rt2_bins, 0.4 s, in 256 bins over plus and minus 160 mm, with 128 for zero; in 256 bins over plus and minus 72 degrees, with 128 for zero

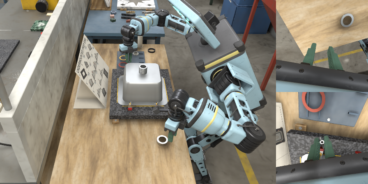R 556 -256 105, -3 6 -100, -92 -38 0, 13. L 371 486 190, 0 0 -100, -53 -85 0, 31. Base. Camera 580 1259 1076, -5 -77 -63, -100 4 3

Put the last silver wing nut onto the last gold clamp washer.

0 120 192 135 128 128 94 254 128 128 128 128 128 128 183 128 128 128
